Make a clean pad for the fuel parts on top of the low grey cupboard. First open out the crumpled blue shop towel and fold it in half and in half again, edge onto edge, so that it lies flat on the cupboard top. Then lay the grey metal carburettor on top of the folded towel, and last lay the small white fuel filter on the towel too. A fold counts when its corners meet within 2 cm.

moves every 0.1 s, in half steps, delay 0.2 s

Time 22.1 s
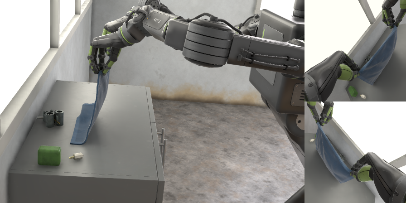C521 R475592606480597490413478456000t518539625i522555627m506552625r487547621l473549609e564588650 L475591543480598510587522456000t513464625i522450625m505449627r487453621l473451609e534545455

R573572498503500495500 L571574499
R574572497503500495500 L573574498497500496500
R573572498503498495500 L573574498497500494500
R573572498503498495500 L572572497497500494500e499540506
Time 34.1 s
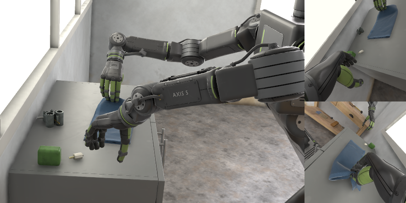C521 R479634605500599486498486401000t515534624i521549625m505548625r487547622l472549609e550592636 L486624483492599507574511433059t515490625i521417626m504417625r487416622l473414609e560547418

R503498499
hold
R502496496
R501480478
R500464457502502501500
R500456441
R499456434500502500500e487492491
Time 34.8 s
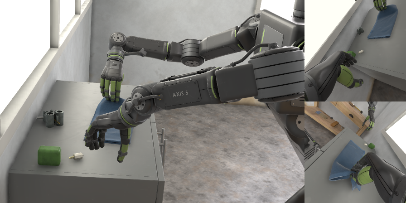C521 R479632603500599486498486401000t515534624i521549625m505548625r487547622l472549609e551592636 L486624483492599507574511433059t515490625i521417626m504417625r487416622l473414609e560547418

R498464427
R500476423497502501500
R498488419493502501500
R498496419493500501500
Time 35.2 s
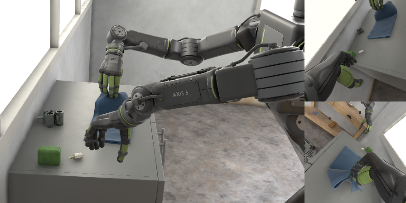C521 R479624589499599487496487401000t515534624i521549625m505548625r487547622l472549609e548591634 L486624483492599507574511433059t515490625i521417626m504417625r487416622l473414609e560546418

R499500420493500501500
R499504425493500501500
R500516432493500501500
R498526440493500501500
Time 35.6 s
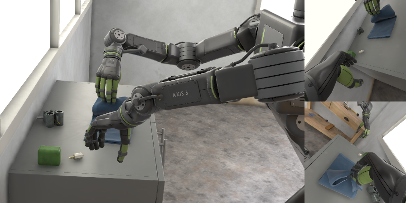C521 R478623569499598482496482402000t515534624i521549625m505548626r487547622l472549609e545595625 L486624483492599507574511433059t515490625i521417626m504417625r487416622l473414609e560546418

R499534452
R501538460496500500500
R502540467495502502500
R502540471495502502500
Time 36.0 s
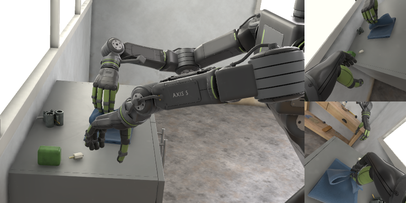C521 R477628558499598479496479402000t515534624i521549625m505548626r487547622l472549609e544598620 L486624483492599507574511433059t515490625i521417626m504417625r487416622l473414609e560546418

R501538473496500500500
R500534475
R501520485
R502504496499500502500
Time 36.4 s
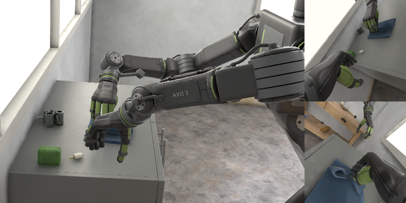C521 R477637551499597475496475403000t515535624i521549625m505548626r487547622l472549609e544602615 L486624483492599507574511433059t515490625i521417626m504417625r487416622l473414609e560546418

hold
hold
hold
hold
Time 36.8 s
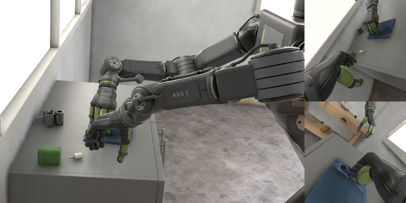C521 R477640549499597474496474403000t515535624i521549625m505548626r487547622l472549609e544603613 L486624483492599507574511433059t515490625i521417626m504417625r487416622l473414609e560546418

hold
R501500503
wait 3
R503494499t503529487i498483492m499493496r500504501l499504501
R502492496t501505498i500507501m498514501r498520503l496518503
R502492496498500499500t500476502i500535502m499537502r499535502l497537501
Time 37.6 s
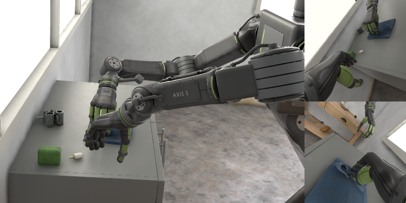C521 R477640549499597474496474403000t515535624i521549625m505548626r487547622l472549609e544603613 L486624482492599507574511433059t515490625i521417626m504417625r487416622l473414609e560547418

R501494494496500500500t500465501i500542500m501540501r499537499l501537497
R501494494495500502500t500460499i499531498m501527498r502523498l504525495
R502494492496500500500t500471496i500516497m501515497r502511498l503511496
R502494488496500500500t500481496i500505499m500507499r501507498l501507497
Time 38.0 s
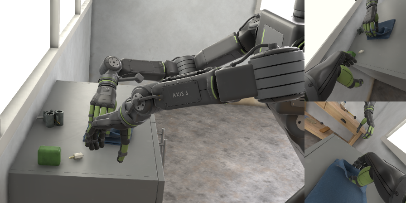C521 R477639547499596473496473404060t515510625i521585627m504585627r486585624l470587610e544604612 L486624483492599507574511433059t515490625i521417626m504417625r487416622l473414609e560546418

R502494483496500500500t501490497
R501494478495500502500t501496499
R500492470495500502500t501502500l499504498
R501492464496500500500t500506501
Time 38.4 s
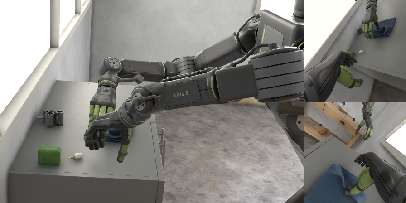C521 R477638545499595470496470405091t515488621i521594625m504594626r487593621l473592608e544604611 L486624483492599507574511433059t515490625i521417626m504417625r487416622l473414609e560546418

R500492462496502500500t500508502
R499488456495504502500t500508502
R497480455495506504500t500507502
R493462471502516508500t499505501e497494505
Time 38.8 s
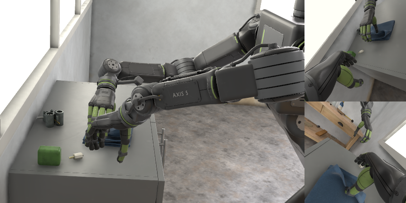C521 R476637537499594467496467406087t516492622i521594625m504595626r487594621l473592608e543604607 L486624483492599507574511433059t515490625i521417626m504417625r487416622l473414609e560546418

R488448493507528513500t499503501
R482454513506534514500 L503498504498500499500
R477470526506534514500
R471482537509534514500 L503496504500500500500
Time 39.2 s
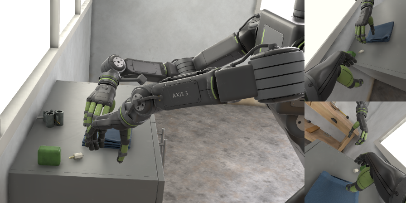C521 R473628531487594470483468407080t515499624i521594625m504595626r487594621l473592608e544604609 L486624482492599507574511433059t515490625i521417626m504417625r487416622l473414609e560546418

R468490539510534512500
R467496541510534512500 L502498501
R467498544510534512500
R467496546511534513500
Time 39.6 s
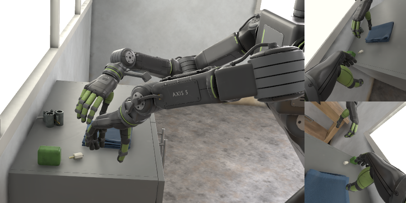C521 R466625539471594481463471412080t515499624i521594625m504595626r487594621l473592608e546604614 L486624483492599507574510433059t515490625i521417626m504417625r487416622l473414609e560546418

R465498545512534511500
R465500545513534509500
R465504545513536509500
R464506542513536509500
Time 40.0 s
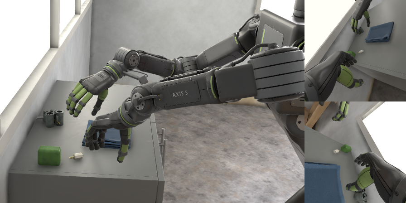C521 R459625548461592495446473420080t515499624i521594625m504595626r487594621l473592608e547605615 L486624483492599507574511433059t515490625i521417626m504417625r487416622l473414609e560546418

R464508542514534508500
R463510544516534508500
R463510544516532508500
R469510536513528505500
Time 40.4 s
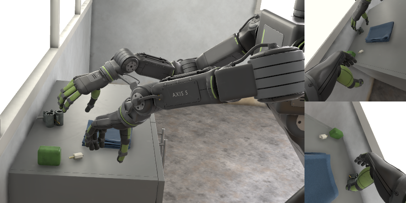C521 R449627559457589518426477437080t515499624i521594625m504595626r487594621l473592608e546606610 L486624483492599507574511433059t515490625i521417626m504417625r487416622l473414609e560546418

R479506527510522503500
R489502517
R498498508504502502500
R502498501502500501500
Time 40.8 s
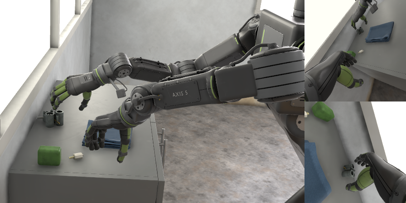C521 R443629566459585532417479449080t515499624i521594625m504595626r487594621l473592608e544606606 L486624483492599507574510433059t515490625i521417626m504417625r487416622l473414609e560546418

hold
R499498502
R485504503
R470512502501500498500
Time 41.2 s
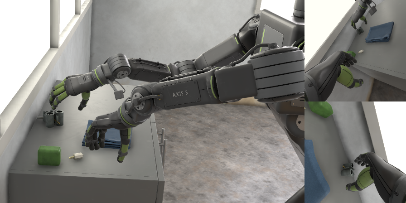C521 R442629567459585534416480450080t515499624i521594625m504595626r487594621l473592608e544606606 L486624483492599507574511433059t515490625i521417626m504417625r487416622l473414609e560546418

R470522502
R477528501501500498500
R486532501
R492530502
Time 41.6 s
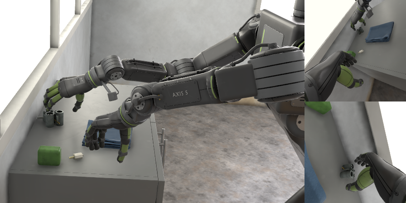C521 R436633567460585535416481450080t515499624i521594625m504595626r487594621l473592608e541603601 L486624482492599507574511433059t515490625i521417626m504417625r487416622l473414609e560546418

R496530503
R497526501
R497516501
hold
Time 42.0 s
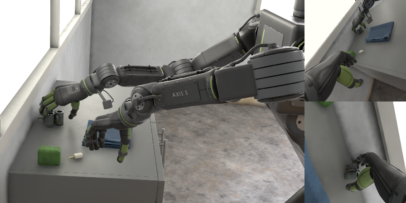C521 R434639567460585535416481450080t515499624i521594625m504595626r487594621l473592608e541603599 L486624483492599507574511433059t515490625i521417626m504417625r487416622l473414609e560546418

hold
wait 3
R504496502
hold
hold
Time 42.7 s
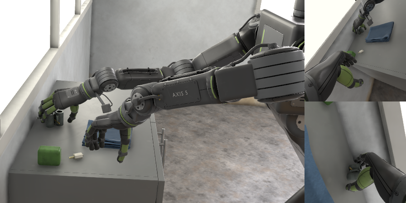C521 R434642567460585535416481450080t515499624i521594625m504595626r487594621l473592608e541604598 L486624483492599507574511433059t515490625i521417626m504417625r487416622l473414609e560546418

hold
Rt500505500i500495500m500496500r500494500l500494501
Rl500494501
Rt500505500i500496500m500495500r500494500
Rt500505500i500495500m500495500r500494500l499501499
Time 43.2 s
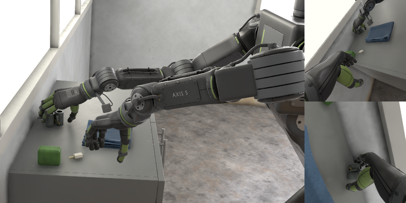C521 R434642567460585535416481450073t515503624i521590625m504592626r487590621l473585610e541604599 L486624483492599507574511433059t515490625i521417626m504417625r487416622l473414609e560546418

Rt500505500m500495500r500494500l499503498
Rt500505500i500495500m500500499r500495500l499506498
Rt500504500i500495500m500501500r500495500l499508498
Rt500504500i500495500m500502500r500495500
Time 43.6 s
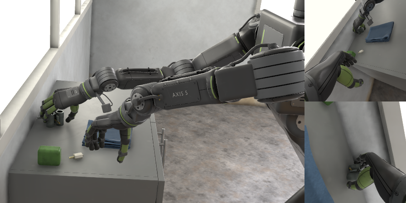C521 R434642567460585535416481450063t515508624i521585625m504588625r487583621l474583611e541604599 L486624482492599507574511433059t515490625i521417626m504417625r487416622l473414609e560546418

Rt500504500i500501500r500495500
Rt500504500i500502500r500495500
Rt500506500i500496500m500498500r500502500
Rt501520497i500487499m500494499l500499500
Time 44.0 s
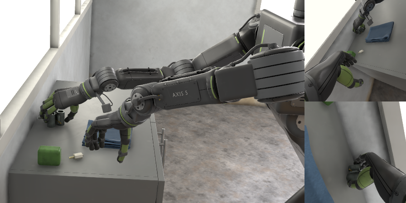C521 R434642567460585535416481450059t515512624i521584625m504589625r487577621l472590609e541604599 L486624483492599507574511433059t515490625i521417626m504417625r487416622l473414609e560546418

Rt502533492i500480497m500490499
Rt502535491i499479497m500491499l500498501
Rt502531490i499479496m500488499r501495500l500497501
Rt502522492i499482496m500485498r501493499l500498501
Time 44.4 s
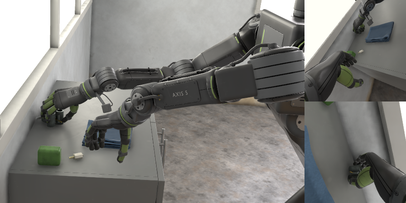C521 R434642567460585535416481450033t516530622i521573625m504583625r487580621l472589609e541604599 L486624482492599507574511433059t515490625i521417626m504417625r487416622l473414609e560546418

Rt501521492i499482496m501483497r501492499
Rt500519493i499490498r501492499l500501500
Rt499513496i499498500m501486497l500502499
Rm501487497
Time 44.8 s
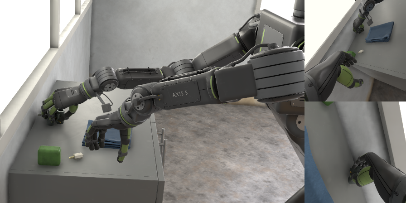C521 R434641567460585535416481450022t517534622i521562624m503581626r487579621l472587610e541604599 L486624483492599507574511433059t515490625i521417626m504417625r487416622l473414609e560546418

Rt500516494i500498499
Rt501520492i500496499m501486497
Rt501524490i500495498m501485496r502493499
Rt501525489i499494498
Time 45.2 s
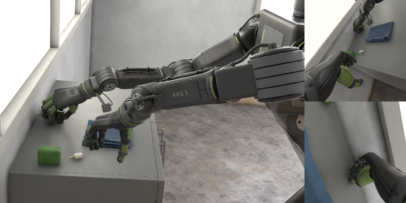C521 R434641567460585535416481450023t516533622i521562624m504581626r486579621l473586610e541604599 L486624483492599507574511433059t515490625i521417626m504417625r487416622l473414609e560546418

R508492502t501526489i499492498m501483496
R516476500499502502500t501523490i500493497r501493499
R529462497499504502500t500522491i500495498
R544452494499506502500t498518493i500497499m501481496r501493499
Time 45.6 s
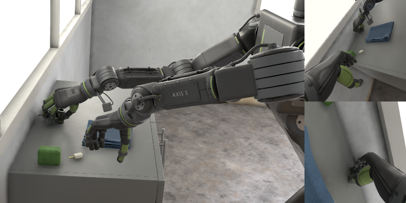C521 R435640567461585535416482450016t518537621i520555622m504581626r487579622l473586610e541604599 L486624483492599507574511433059t515490625i521417626m504417625r487416622l473414609e560546418

R557450487499508502500t496514495i500502502m500484497 L496500512498504499500
R563456479502510501500t496519493i500501501r501494499 L479506530496510498500
R564468469501514498500t500523489i500498499 L466510543497514496500
R563486459501516498500t503519491i500491497m500493499r500497500 L458512548496514495500
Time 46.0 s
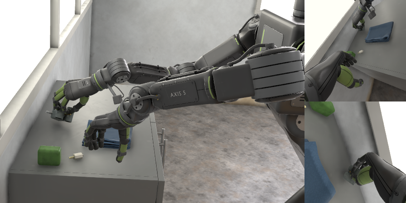C521 R445631565461585536413480454006t517541621i521553621m504571624r488574621l473586610e545607603 L485624484493600506572510432059t515490625i521417626m504417625r487416622l473414609e559547418

R563494450500518500500i499489496r500497500 L457514550495514497500
R552496458500514500500t500487507i500503503m500500503r499497501l499500499 L468510542496512498500
R526496480500508500500t500487507i500502502m500500503r499497501l499500499 L487502520
Rt501490505i500500501m500499502r500497501l499501499
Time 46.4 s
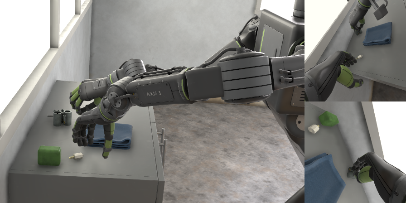C521 R458628556466585540409480464000t515551618i521557623m504561623r488569621l473586610e549612598 L476628494497600504565505424059t515490625i521417626m504417625r487416622l473414609e548552428

Rt500499501i500496500m500495500r500495500l500503498
Rt500503500m500495500r500495500l500503498
Ri500496500m500495500r500495500l499505498
R499498506498500499500t500490500i500508500m500506500r500501500l499490500
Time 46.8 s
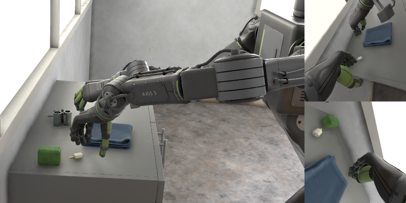C521 R460628554467585541408480466003t515540624i521556625m504559625r488565622l473583611e549613596 L475628495497600504564505423059t515490625i521417626m504417625r487416622l473414609e546554431

R487498520492496494500t500476500i500519500m500519500r500509500l499496499
R472498535485492490500t500466500i500526501m500526500r500524500l500507498
R465496545481492485500i500524500r500522500
R461496547479490484500i500516500m500514500r500515499l501509499
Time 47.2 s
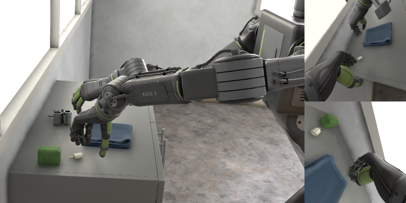C521 R458629557469587537408482465028t515525624i521567625m504570626r487569622l472577611e549613597 L475628495497600504564505423059t515490625i521417626m504417625r487416622l473414609e546554430

R460496549479490484500
R461496547479490484500r500502500l500503499
R461496547480492482500
R462498545482492483500
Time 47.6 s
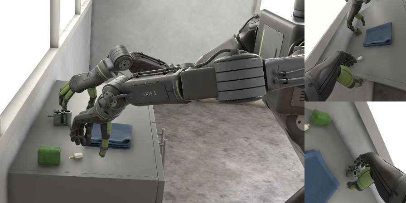C521 R449629566478595522409488461067t515506624i521588626m504588626r487588621l473589609e545608603 L475628495497600504564505423059t515490625i521417626m504417625r487416622l473414609e546554430

R466498543483494484500
R473498533486494488500
R486498518
R497498505498500499500
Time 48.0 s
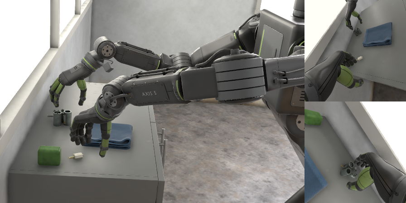C521 R441629576491599506410495457068t515505624i521588626m504588626r487589622l473589609e537597605 L475628495497600504564505423059t515490625i521417626m504417625r487416622l473414609e546553430

hold
hold
R504498500
Rt500503501m500499500r500499500l500501500
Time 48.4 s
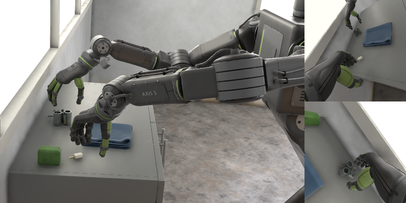C521 R440629576492599506410495457068t515505624i521588626m504588626r487589622l473589609e537596605 L475628495497600504564505423059t515490625i521417626m504417625r487416622l473414609e546553430

R499510502500500504500t500507501i500496500m500495500r500495500l500497500
R493528501497500510500t500506500
R491542500497500510500t500503500i500496500m500495500r500495500l499496500
R489546499498500508500t500503500i500496500m500495500r500495500l499496500
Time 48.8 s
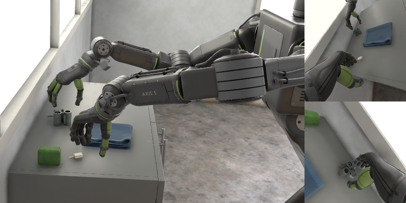C521 R439631576489599505410493457061t515510625i521586626m504585626r487586622l473587610e537597605 L475628495497600504564505423059t515490625i521417626m504417625r487416622l473414609e546553430

R491544500t500503500i500496500m500495500r500495500l500496500
R494542499t500503500i500501500m500495500r500495500l500496500
R495522497t500504500m500494500r500495500l500496500
R500508500t500504500m500494500r500495500l500496500
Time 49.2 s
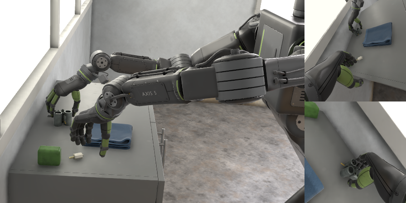C521 R436642576485599504411488457051t515514625i521582626m504578626r487579622l472581609e538600602 L475628495497600504564505423059t515490625i521417626m504417625r487416622l473414609e546553430

R504504502500500500500t500504500m500494500r500495500l500496500
Rt500505500m500494500r500495500l500496500
Rt500500499m500499500r500498500l500498500 L501498503
Rt501515497i500493499m500496498
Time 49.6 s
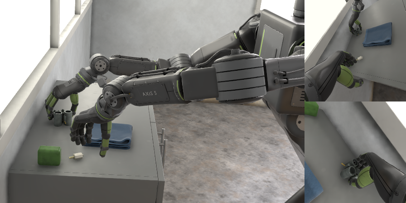C521 R435642576484599504411487456046t515517625i521585626m504572626r487575622l472576609e538599601 L475628495497600504564505423059t515490625i521417626m504417625r487416622l473414609e546553430

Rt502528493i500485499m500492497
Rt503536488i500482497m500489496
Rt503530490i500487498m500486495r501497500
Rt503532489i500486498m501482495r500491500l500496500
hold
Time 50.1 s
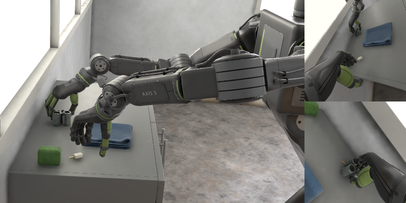C521 R436642576484599504411487456035t515524624i520576625m504573626r487575621l472575609e538600602 L475628495497600504564505423059t515490625i521417626m504417625r487416622l473414609e546554431

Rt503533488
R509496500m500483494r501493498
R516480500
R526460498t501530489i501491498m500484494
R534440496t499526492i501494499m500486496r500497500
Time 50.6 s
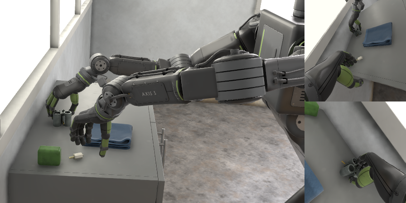C521 R436642576485599504411488456034t517523624i520574625m504572626r487572621l472571609e538600602 L475628495497600504564505423059t515490625i521417626m504417625r487416622l473414609e546554431

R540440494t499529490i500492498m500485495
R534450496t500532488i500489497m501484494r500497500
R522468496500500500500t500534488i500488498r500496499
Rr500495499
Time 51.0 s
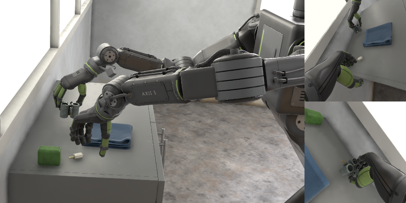C521 R444631575484599504411488457034t517524624i520574625m504572626r488571621l472571609e543604607 L475628495497600504564505423059t515490625i521417626m504417625r487416622l473414609e546553430

R502494501
Rm500483494
hold
hold
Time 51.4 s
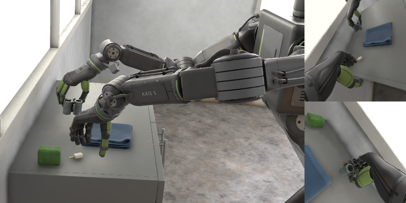C521 R445630574485599504411488457034t517524624i520574625m504572626r487571621l472571609e543604608 L475628495497600504564505423059t515490625i521417626m504417625r487416622l473414609e546553430

R503494499t499533487
R503494499
hold
R503494499
Rt498533487i501488497
hold
R507494495 L501498503
R525490479501500498500 L492502514498504499500
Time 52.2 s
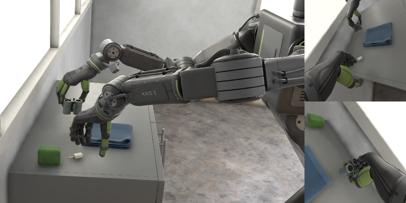C521 R445629574485599504411488457034t517524624i520574625m503572626r487571621l472571609e543604608 L475628495497600504564505423059t515490625i521417626m504417625r487416622l473414609e546553430

R543488462 L486506526498508499500
R561488446502500496500 L480506533498508499500
R571490438503500495500 L480506533498508499500
R573494435503500495500 L480504533498508499500
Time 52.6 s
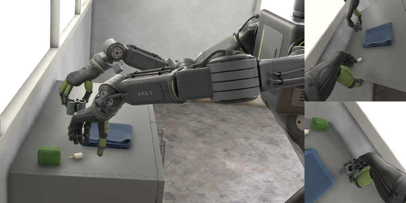C521 R449628570485599505411489457034t516524624i520573625m503572626r487571621l472571609e545606607 L473629498497600503562504422059t515490625i521417626m504417625r487416622l473414609e544555434

R571502436501500494500 L479506530498506499500
R564512444t498534488i501489498 L479506532498506499500
R551522455502500496500 L481508531498508499500
R529530475 L481506531498508499500
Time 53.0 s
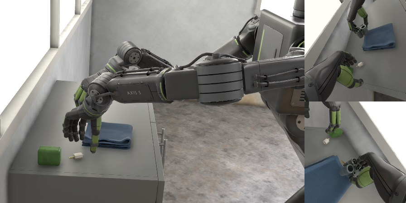C521 R465628556489599506410493457034t516524624i520573625m503572626r487571621l472571609e549612604 L467630505499600502557502418059t515490625i521417626m504417625r487416622l473414609e539559442

R511534492 L484504526497506501500
R502528501 L492500516
R502518501
L502498501500500500500
